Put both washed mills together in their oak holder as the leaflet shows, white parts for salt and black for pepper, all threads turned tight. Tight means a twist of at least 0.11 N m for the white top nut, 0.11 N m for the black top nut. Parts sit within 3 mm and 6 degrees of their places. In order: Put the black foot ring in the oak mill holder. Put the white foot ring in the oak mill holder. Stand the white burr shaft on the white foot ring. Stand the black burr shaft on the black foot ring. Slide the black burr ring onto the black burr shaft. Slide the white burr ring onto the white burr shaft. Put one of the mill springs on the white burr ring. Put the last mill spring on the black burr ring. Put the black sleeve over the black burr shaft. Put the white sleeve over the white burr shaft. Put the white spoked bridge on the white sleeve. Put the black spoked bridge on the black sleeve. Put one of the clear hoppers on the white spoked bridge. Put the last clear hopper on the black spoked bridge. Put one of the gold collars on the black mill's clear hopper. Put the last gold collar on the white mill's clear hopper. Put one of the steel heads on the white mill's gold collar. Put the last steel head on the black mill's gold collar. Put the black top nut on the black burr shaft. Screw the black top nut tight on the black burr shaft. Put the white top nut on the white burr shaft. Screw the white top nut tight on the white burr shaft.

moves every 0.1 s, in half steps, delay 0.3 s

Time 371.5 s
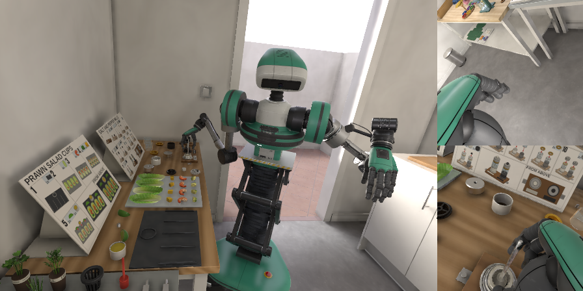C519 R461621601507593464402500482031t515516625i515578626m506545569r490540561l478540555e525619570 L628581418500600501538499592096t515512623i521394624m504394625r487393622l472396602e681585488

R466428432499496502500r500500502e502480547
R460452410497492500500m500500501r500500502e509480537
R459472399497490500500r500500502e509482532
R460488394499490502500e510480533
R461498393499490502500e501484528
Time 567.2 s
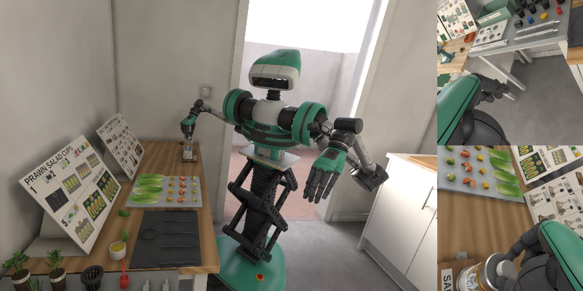C519 R462608600500600500450500413013t514527625i515566626m506544572r490541563l479540558e548590628 L581581408500600501568499573096t515512623i521394624m504394625r487393622l472396602e656585455

Rt486506500i514494500
Rt489508499i510493499
Rt496508499i504493499
Rt503509499i498492499
Rt507509499i495491498
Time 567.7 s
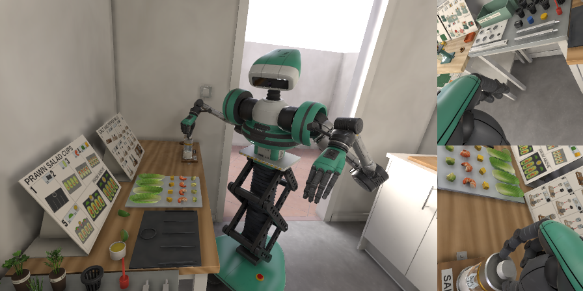C519 R462608600500600500450500413009t500530625i530563626m506544572r490541563l479540558e548590628 L581581408500600501568499573096t515512623i521394624m504394625r487393622l472396602e656585455

Rt508505500
Ri496495499
Rt508503499i496495498
Rt508504499i494496498
Rt509504499i494496498
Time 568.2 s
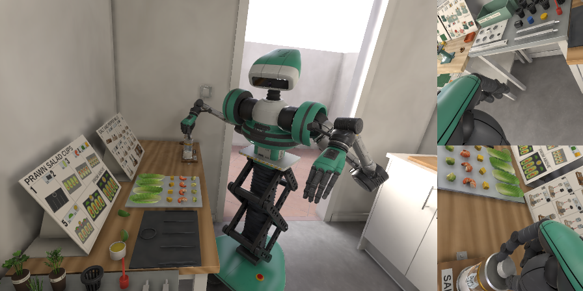C519 R462608600500600500450500413002t502535624i528558625m506544572r490541563l479540558e548590628 L581581408500600501568499573096t515512623i521394624m504394625r487393622l472396602e656585455

Rt510505499i494496498
Rt510506498i494495498
Rt510507498i495494498
Ri496493498
Rt503499500i497501500
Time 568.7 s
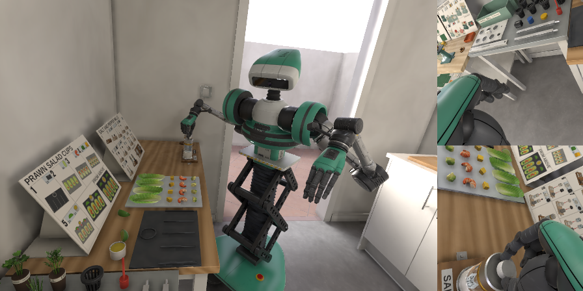C519 R462608600500600500450500413008t508530625i521562626m506544572r490541563l479540558e548590628 L581581408500600501568499573096t515512623i521394624m504394625r487393622l472396602e656585455

Rt501496499i498504499
Rt501495499i500505499
Rt497497500i503503500
Rt491500500i509500500
Rt486505500i513495500
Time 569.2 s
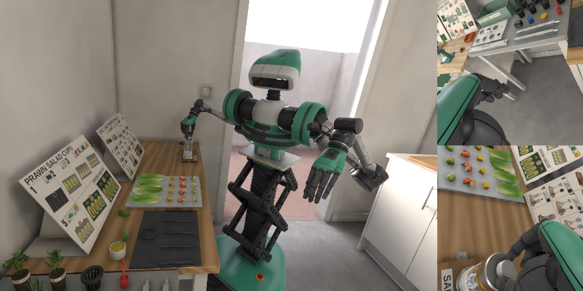C519 R462608600500600500450500413015t514526624i515567625m506544572r490541563l479540558e548590628 L581581408500600501568499573096t515512623i521394624m504394625r487393622l472396602e656585455

Rt487508500i513493500
Rt493508500i507493500
Rt501509499i500492499
Rt506509499i495491498
Rt507509499i494491498
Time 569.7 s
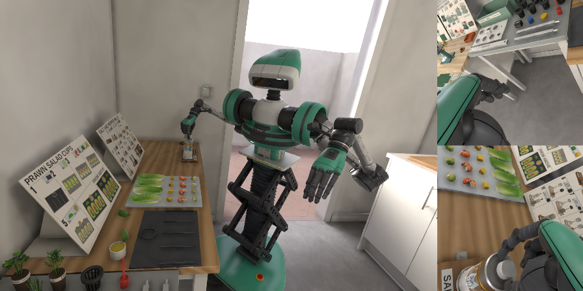C519 R462608600500600500450500413007t499531624i531562625m506544572r490541563l479540558e548590628 L581581408500600501568499573096t515512623i521394624m504394625r487393622l472396602e656585455

Rt507504500i495495499
Rt508504500
Rt509503499i496496498
Rt509504499i495496498
Rt510505498i494496497
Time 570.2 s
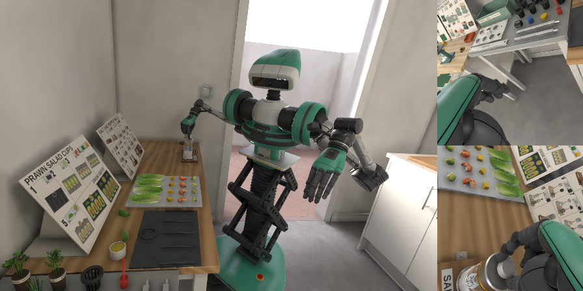C519 R462608600500600500450500413002t502535624i527558625m506544572r490541563l479540558e548590628 L581581408500600501568499573096t515512623i521394624m504394625r487393622l472396602e656585455

Rt510506498i493495497
Rt510507498i494494498
Rt509508498i496493498
Ri498493498
Rt502498500i498502500
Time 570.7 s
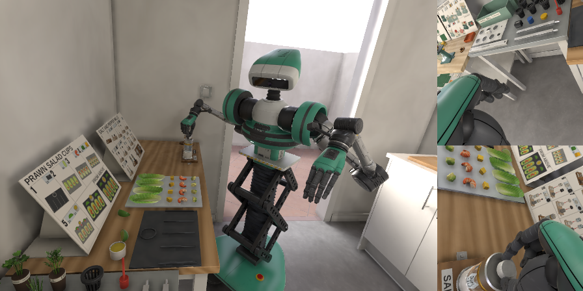C519 R462608600500600500450500413010t511529624i518563625m506544572r490541563l479540558e548590628 L581581408500600501568499573096t515512623i521394624m504394625r487393622l472396602e656585455

Rt500495500i499505500
Rt498495500i501504500
Rt493498500i506502500
Rt488503500i512497500
Rt486507500i514494500
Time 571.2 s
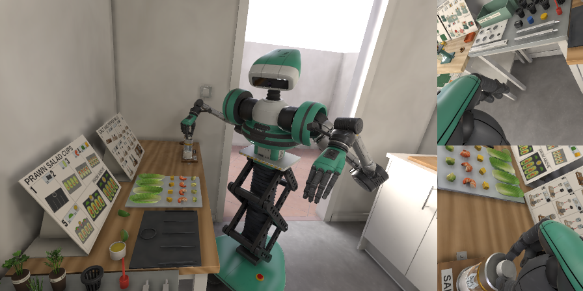C519 R462608600500600500450500413015t514526624i515567625m506544572r490541563l479540558e548590628 L581581408500600501568499573096t515512623i521394624m504394625r487393622l472396602e656585455

Rt490508500i509493500
Rt498508499i503492499
Rt505509499i497491498
Rt508509499i495491498
Rt507505500i495494499
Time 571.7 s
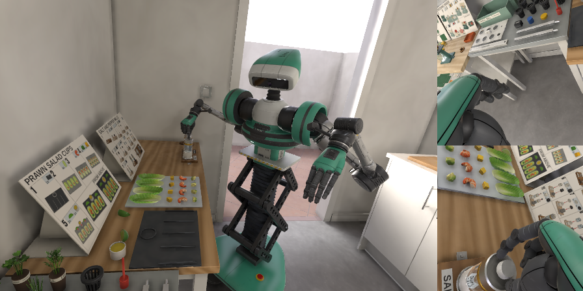C519 R462608600500600500450500413007t499531625i530562626m506544572r490541563l479540558e548590628 L581581408500600501568499573096t515512623i521394624m504394625r487393622l472396602e656585455

Rt507504500i495495499
Rt508504499i495496498
Rt509504499i495496498
Rt510504498i495496497
Rt510505498i494495497
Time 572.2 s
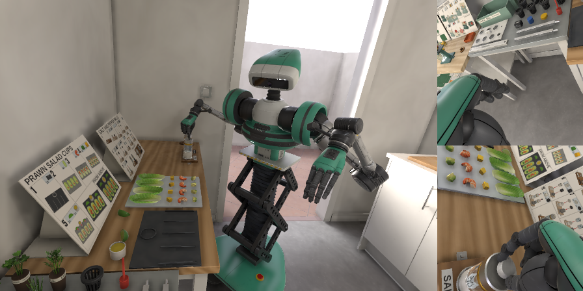C519 R462608600500600500450500413003t502534624i527559626m506544572r490541563l479540558e548590628 L581581408500600501568499573096t515512623i521394624m504394625r487393622l472396602e656585455

Rt510506498i494494498
Rt509508498i495494498
Ri497493498
Rt503499500i498501500
Rt501496500i499504500
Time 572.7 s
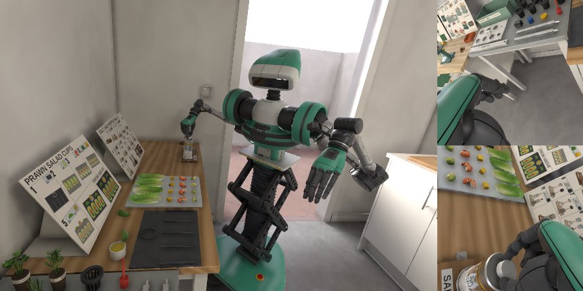C519 R462608600500600500450500413010t512529624i517563626m506544572r490541563l479540558e548590628 L581581408500600501568499573096t515512623i521394624m504394625r487393622l472396602e656585455

Rt500495500i500505500
R500500500t496497500i504503500
Rt490501500i510499500
Rt485506500i513495500
Rt487508500i512493500
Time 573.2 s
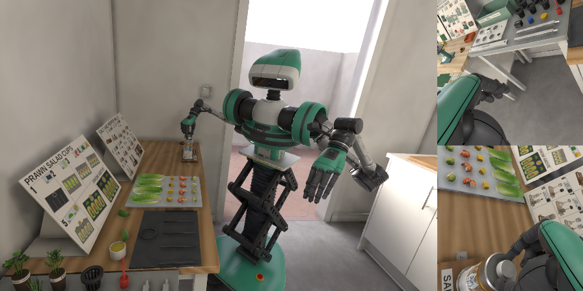C519 R462608600500600500450500413017t514525625i517568626m506544572r490541563l479540558e548590628 L581581408500600501568499573096t515512623i521394624m504394625r487393622l472396602e656585455

Rt494508499i505493499
Rt503509499i499492499
Rt507509499i494490498
Rt508506500i495493499
hold
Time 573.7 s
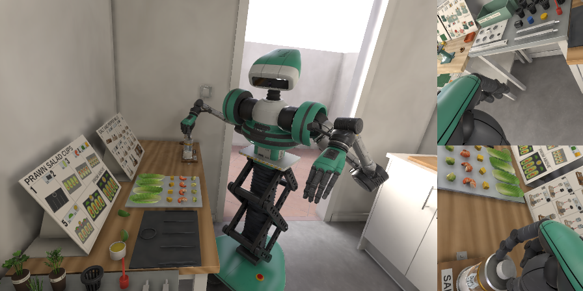C519 R462608600500600500450500413003t499534624i530559625m506544572r490541563l479540558e548590628 L581581408500600501568499573096t515512623i521394624m504394625r487393622l472396602e656585455

Rt508504500i496495498
Rt509504499i495496498
Rt510504498i494496497
Rt511505498i494495497
Rt510506498i494495498
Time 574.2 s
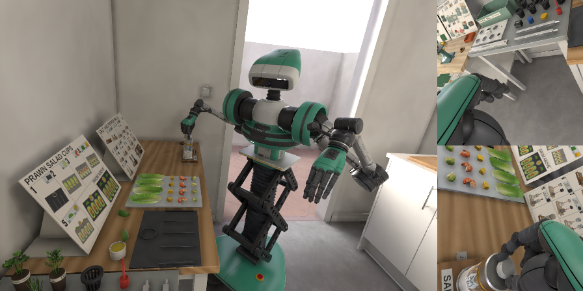C519 R462608600500600500450500413004t503533625i526560626m506544572r490541563l479540558e548590628 L581581408500600501568499573096t515512623i521394624m504394625r487393622l472396602e656585455

Rt509507498i494494498
Rt508508498
Rt504499500i497501500
Rt502497500i499503500
Rt501495500i500505500
